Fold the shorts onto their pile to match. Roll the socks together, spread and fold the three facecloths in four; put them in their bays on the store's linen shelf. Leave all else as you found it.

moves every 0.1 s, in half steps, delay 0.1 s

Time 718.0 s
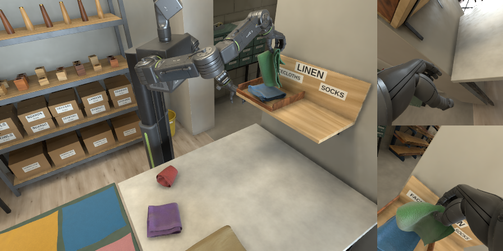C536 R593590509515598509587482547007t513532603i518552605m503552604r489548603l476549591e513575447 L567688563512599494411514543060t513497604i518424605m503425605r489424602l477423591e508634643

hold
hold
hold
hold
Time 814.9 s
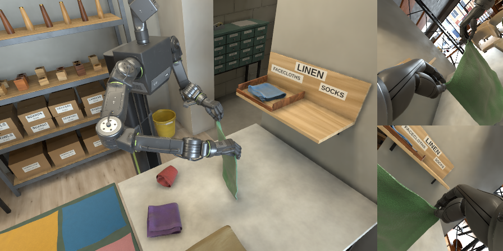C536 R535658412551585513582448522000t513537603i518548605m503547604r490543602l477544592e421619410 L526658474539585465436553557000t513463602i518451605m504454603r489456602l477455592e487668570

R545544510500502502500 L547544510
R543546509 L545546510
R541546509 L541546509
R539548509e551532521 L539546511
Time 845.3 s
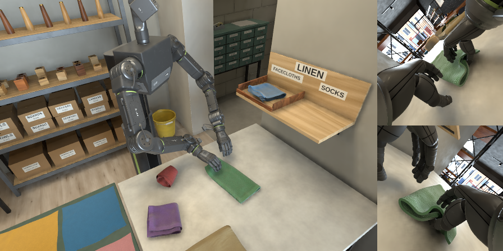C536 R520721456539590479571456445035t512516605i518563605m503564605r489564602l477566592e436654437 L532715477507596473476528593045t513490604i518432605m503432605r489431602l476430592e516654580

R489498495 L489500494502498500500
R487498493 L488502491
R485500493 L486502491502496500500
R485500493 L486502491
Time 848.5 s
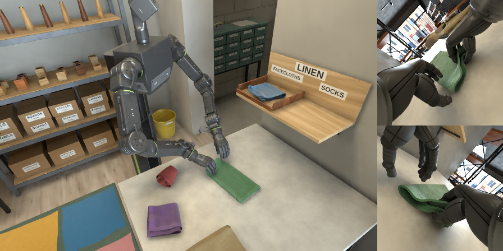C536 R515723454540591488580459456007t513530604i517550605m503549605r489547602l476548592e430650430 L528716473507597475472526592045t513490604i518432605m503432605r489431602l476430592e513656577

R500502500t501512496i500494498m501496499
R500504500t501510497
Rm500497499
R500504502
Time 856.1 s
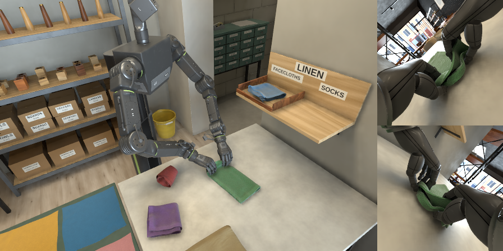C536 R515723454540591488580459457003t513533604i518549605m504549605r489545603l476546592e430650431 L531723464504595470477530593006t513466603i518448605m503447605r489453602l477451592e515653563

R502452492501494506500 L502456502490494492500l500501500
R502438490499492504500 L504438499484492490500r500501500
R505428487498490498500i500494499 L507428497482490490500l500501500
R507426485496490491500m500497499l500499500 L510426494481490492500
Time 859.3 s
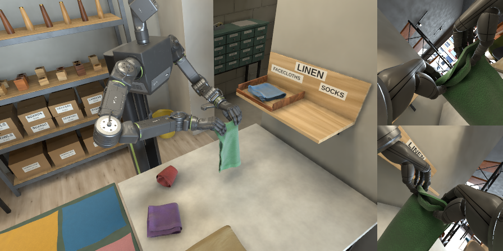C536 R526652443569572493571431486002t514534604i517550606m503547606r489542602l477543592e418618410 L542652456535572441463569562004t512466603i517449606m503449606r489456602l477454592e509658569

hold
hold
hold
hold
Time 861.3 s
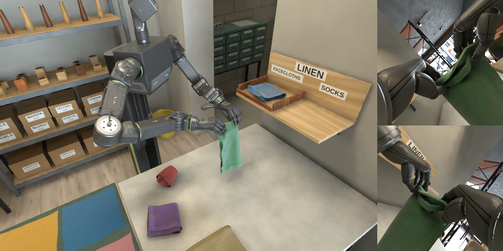C536 R526652443569572493571431486002t514534604i517550606m503547606r489542602l477543592e418618410 L542652456535572441463569562004t512466603i517449606m503449606r489456602l477454592e509659569

hold
hold
hold
hold
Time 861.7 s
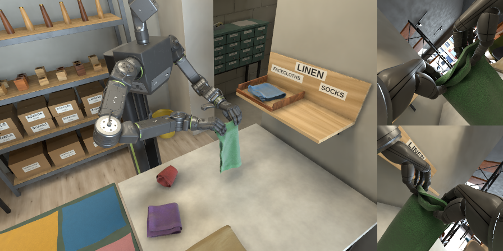C536 R526652443569572493571431486002t514534604i517550606m503547606r489542602l477543592e418618410 L542652456535572441463569562004t512466603i517449606m503449606r489456602l477454592e509659569

hold
hold
hold
hold
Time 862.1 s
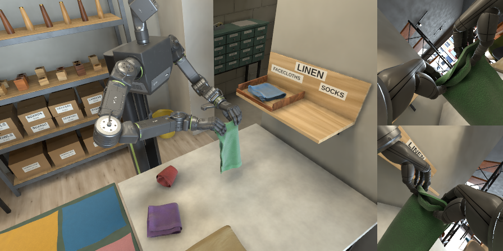C536 R526652443569572493571431486002t514534604i517550606m503547606r489542602l477543592e418618410 L542652456535572441463569562004t512466603i517449606m503449606r489456602l477454592e509659569

hold
R497472503500500498500 L499472504
R497444503 L499444504498500500500
R499408504 L501408504498498500500
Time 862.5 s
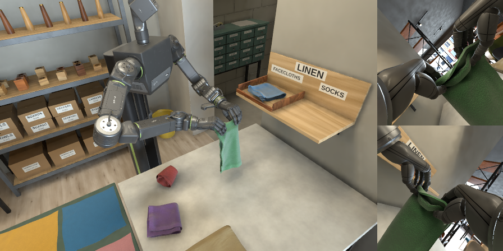C536 R526649443569572494571431486002t514534604i517550606m503547606r489542602l477543592e417616410 L542649456535572440463569562004t512466603i517449606m503449606r489456602l477454592e510658568

R500386502498498498500 L501386504497498497500
R501372504499498496500e494444489 L501372504497498497500e548454469
R501368504 L501368504497498497500e550448466
R501370506499498496500 L503370505497498497500e552442466
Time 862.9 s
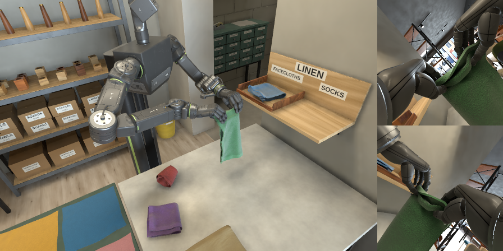C536 R527633443570571494570430487002t514534604i517550606m503547606r489542602l477543592e417611408 L542633456536571440463570561004t512466603i517449606m503449606r489456602l477454592e514654565

R503374507499498496500 L505374507497498497500e561430472
R503378507499496496500 L505378507497498497500e566420478
R503382507499496496500 L505382507497498497500e569408484
R505388507 L507388508496498499500e562408487
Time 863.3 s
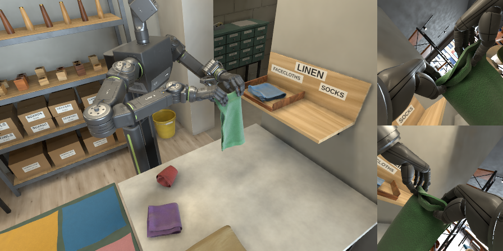C536 R528611444572569495569428488002t514534604i517550606m503547606r489542602l477543592e417601407 L543611457538569439463572559004t512466603i517449606m503449606r489456602l477454592e527640560

R505394507499498496500 L507394508496498499500e557404492
R507400508499498496500 L508400510496496499500e545414491
R506406510499498494500 L510406510497496497500e533426489
R508412510 L510412510e523438487
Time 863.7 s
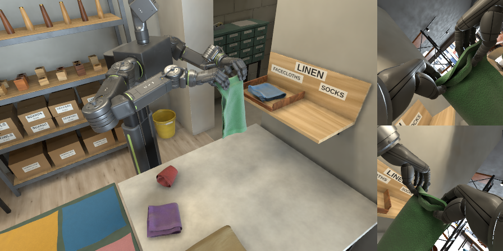C536 R529596445573568495568427489001t514534604i517550606m503547606r489542602l477543592e419597406 L544596457539568438463573558004t512466603i517449606m503449606r489456602l477454592e533628559

R508418510499498496500 L510418510497498497500e524438495
R510426508499498496500 L510426510497498497500e524434503
R510434510499498496500 L512434511495498497500e521444509
R512442511499498496500 L514442511
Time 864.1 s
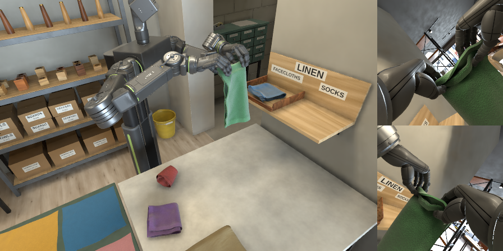C536 R530584445574567496566426490001t514535604i517550606m503547606r489542602l477543592e423593406 L546584458541567438463574556004t512466603i518449606m503449606r489456602l477454592e537618557

R512450511499498496500 L514450511497498497500
R512460511499498496500 L513460513497498497500
R512468511501498496500 L515468514497496497500
R515476516 L519476516
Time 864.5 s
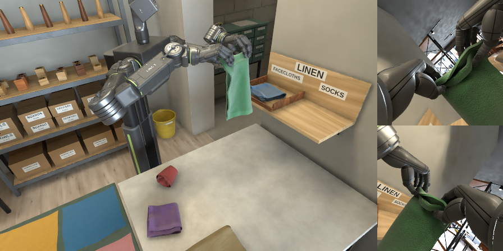C536 R533575447576565496565424491001t514535603i517550606m503547606r489542602l477543592e428590407 L549575460543565437464576554004t512466603i518449606m503449606r489456602l477454592e539611558

R522482521500498498500 L524482522500496500500
R532486532500498500500 L532486534
R542488544500498502500 L542488544502496502500
R551490556 L551488556502496502500
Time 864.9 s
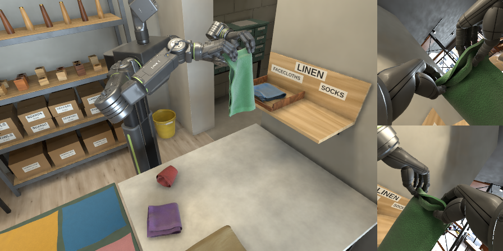C536 R537573451576565498565424491001t514535603i517550606m503547606r489542602l477543592e435589408 L553573464544565438463576554004t512466603i518449606m503449606r489456602l477454592e540609561

R557490566501500504500e591484524 L559490568502496502500
R563490575e597480532 L563490577503496503500
R566490582499500504500 L566490584
R569492589 L568492591503496503500
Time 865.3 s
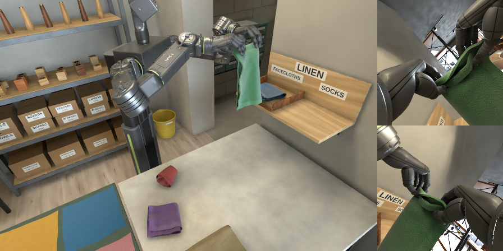C536 R547571462574567498566426491002t514535604i517550606m503547606r489542602l477543592e450585412 L563571474544567440460574554004t512466603i518449606m503449606r489456602l477454592e542609571

R568492593500500502500 L570492593
R567496595502500502500 L567494595502496502500
R563496594502500502500e592482565 L563496594502496500500
R556498592502498502500e582478567 L558496592504496501500
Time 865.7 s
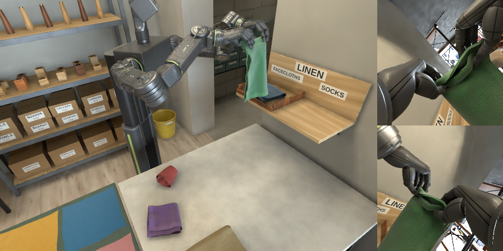C536 R557571474573568498568427492002t514535604i517550606m503547606r489542602l477543592e463583419 L573571487544568441459573554004t512466603i518449606m503449606r489456602l477454592e543609580

R548496590502498502500 L550496589504496501500
R540498587501500504500 L543496585505498503500
R535500585501502506500 L537498582505500503500
R531500585501504506500 L533500583507502506500
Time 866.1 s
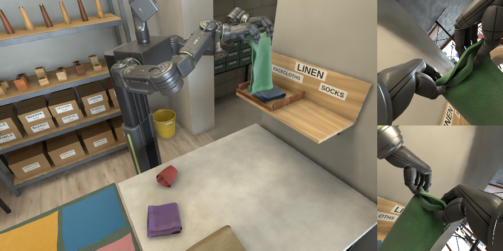C536 R566570490571570499570429491002t514534604i517550606m503547605r489542602l477543592e477579432 L582570503544570444457571555004t512466603i518449606m503449606r489456602l477454592e541608594

R526502586501504506500e553480575 L529502584507504506500
R523504589500504508500e543464575 L524502585507504506500
R519504590502504509500e532446577 L522502587507504506500
R515504591502504509500e523432581 L520502588507504504500
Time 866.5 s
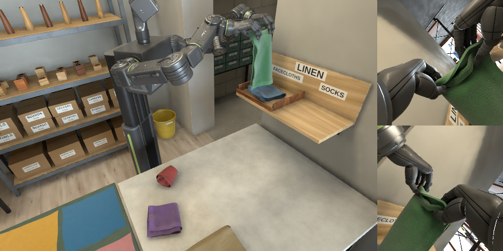C536 R571571504568574497573432490002t514534604i517550606m503547605r489542602l477543592e485574444 L587571516540573445456568559004t512466603i518449606m503449606r489456602l477454592e539607604

R511504588503504507500e517430583 L516504585507504504500
R508504575501504504500e510438576 L510506574505504503500
R506504559501504504500e505448562 L506504557505502503500
R501502535e501468541 L503502533
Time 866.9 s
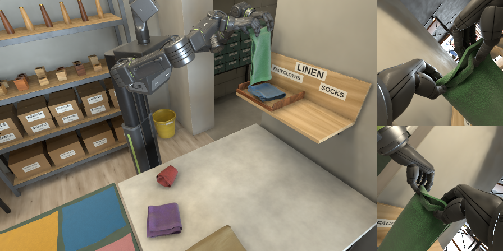C536 R573572517565576496575435488002t514534604i517550606m503547605r489542602l477543592e487563456 L589572529538576447456565562004t512466603i518449606m503449606r489456602l477454592e535606612

Re502484521
hold
R497500497
hold
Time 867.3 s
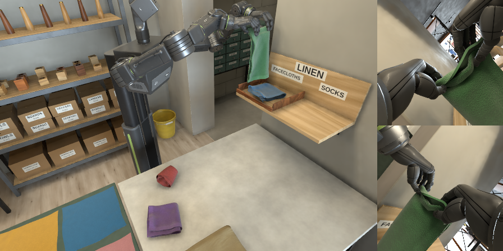C536 R573572519564576496576436487002t514534604i517550606m503547605r489542602l477543592e487561459 L590572531537577448456564562004t512466603i518449606m503449606r489456602l477454592e535605613

hold
hold
hold
hold
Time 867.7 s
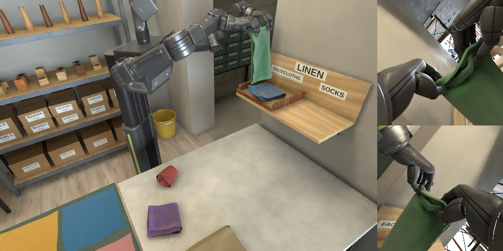C536 R573572520564576496576436487002t514534604i517550606m503547605r489542602l477543592e487561459 L590572531537577448456564562004t512466603i518449606m503449606r489456602l477454592e534605614

hold
hold
hold
hold
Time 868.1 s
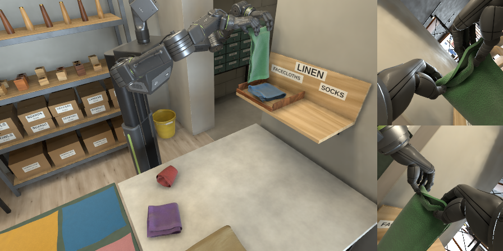C536 R573572519564576496576436487002t514534604i517550606m503547605r489542602l477543592e487561459 L590572531537577448456564562004t512466603i518449606m503449606r489456602l477454592e534605614

hold
hold
hold
hold
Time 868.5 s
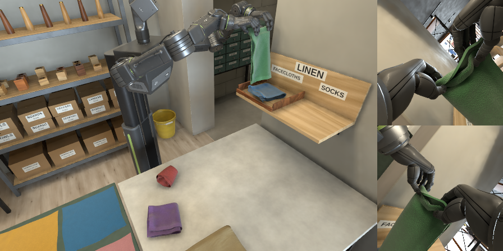C536 R573572520564576496576436487002t514534604i517550606m503547605r489542602l477543592e487561459 L590572531537577448456564562004t512466603i518449606m503449606r489456602l477454592e534605614

hold
hold
hold
hold
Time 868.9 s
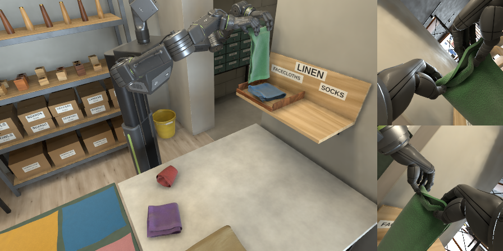C536 R573572519564576496576436487002t514534604i517550606m503547605r489542602l477543592e487561459 L590572531537577448456564562004t512466603i518449606m503449606r489456602l477454592e534605614

hold
hold
hold
hold
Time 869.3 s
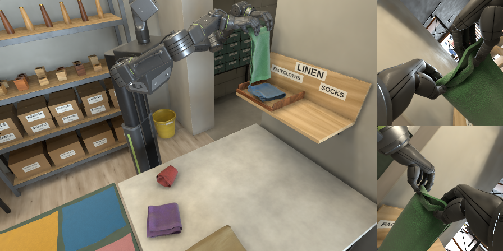C536 R573572519564576496576436487002t514534604i517550606m503547605r489542602l477543592e487561459 L590572531537577448456564562004t512466603i518449606m503449606r489456602l477454592e534605614

hold
hold
hold
hold
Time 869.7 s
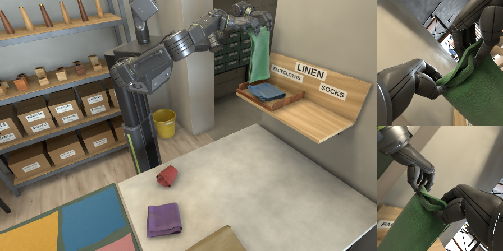C536 R573572519564576496576436487002t514534604i517550606m503547605r489542602l477543592e487561459 L590572531537577448456564562004t512466603i518449606m503449606r489456602l477454592e534605614

hold
hold
hold
hold
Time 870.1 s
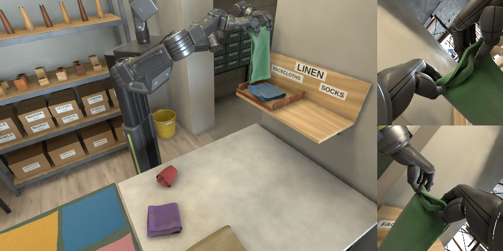C536 R573572519564576496576436487002t514534604i517550606m503547605r489542602l477543592e487561459 L590572531537577448456564562004t512466603i518449606m503449606r489456602l477454592e534605614

hold
hold
hold
hold
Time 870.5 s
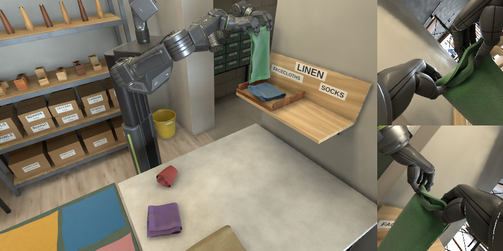C536 R573572519564576496576436487002t514534604i517550606m503547605r489542602l477543592e487561459 L590572531537577448456564562004t512466603i518449606m503449606r489456602l477454592e534605614

hold
hold
hold
hold
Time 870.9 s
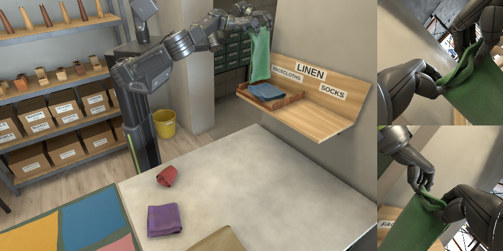C536 R573572519564576496576436487002t514534604i517550606m503547605r489542602l477543592e487561459 L590572531537577448456564562004t512466603i518449606m503449606r489456602l477454592e534605614

hold
hold
hold
R495506503500500500500 L493506503
R494514507500500502500 L490514506502500502500
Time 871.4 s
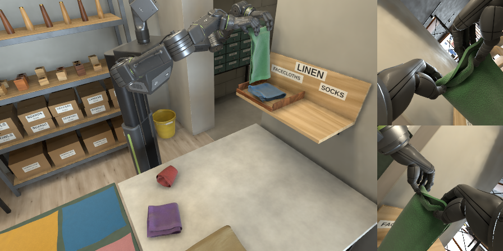C536 R573572519564576496576436487002t514534604i517550606m503547605r489542602l477543592e487561459 L590572531537577448456564562004t512466603i518449606m503449606r489456602l477454592e534606614

R494522511501500504500 L490522510503500503500
R494526509501500506500 L490526508505500505500
R497526503 L494524499
R502522492501498504500 L498522489505500503500
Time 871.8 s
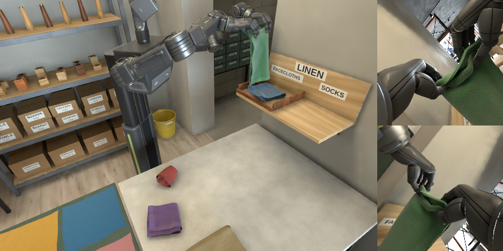C536 R573575521563578496577437487002t514534604i517550606m503547605r489542602l477543592e488562460 L589575533536578449455563563004t512466603i517449606m503449606r489456602l477454592e533606616

R506518481501500504500 L507518479505500503500
R511516470501500504500 L511516470
R514514464501500504500 L514514464503500503500
R514514464501500504500 L514512464503500503500
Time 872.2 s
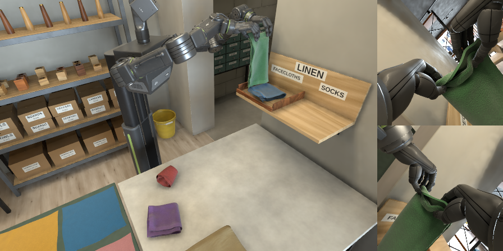C536 R574578519561579497578439487002t514534604i517549605m503547605r489542602l477543592e488564459 L590578531535580451454560565004t512466603i517449606m503450606r489456602l477454592e534607614

R514514466501500504500e497506487 L514514466
R511516470e498508489 L513516470504500501500
R511516470501502504500 L510516472504502501500
R510516472 L510516472504502501500
